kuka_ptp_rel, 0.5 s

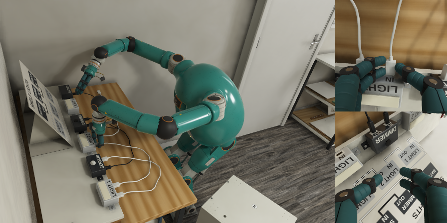R joints 109 73 -65 97 92 -44 -26, 672 -113 196, 56 57 -60, -3 74 67, 29, tips 0 -24 145, 12 23 147, -12 23 147. L joints 116 55 -76 75 97 -88 -37, 621 155 70, 3 -6 -100, -12 99 -7, 14, tips 0 15 144, 12 -17 147, -12 -16 147. Torso joints 359. Base. Camera 764 1151 985, -35 -74 -57, -93 34 13

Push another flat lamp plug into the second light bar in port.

R: PTP_REL {A1 10.81, A2 -9.78, A3 -7.08, A4 -16.17, A5 7.34, A6 -30.09, A7 17.72}
R: GRIP(29.2)
L: PTP_REL {A1 0.64, A2 0.38, A3 0.27, A4 0.56, A5 0.26, A6 -0.67, A7 0.42}
L: GRIP(29.2)
L: SET_thumb({thumb_x 0.0, thumb_y 8.5, thumb_z 1.5})
L: SET_index({index_x 0.0, index_y -6.0, index_z 0.4})
L: SET_middle({middle_x 0.0, middle_y -7.1, middle_z 0.3})
SET_torso({t1 -1.4})
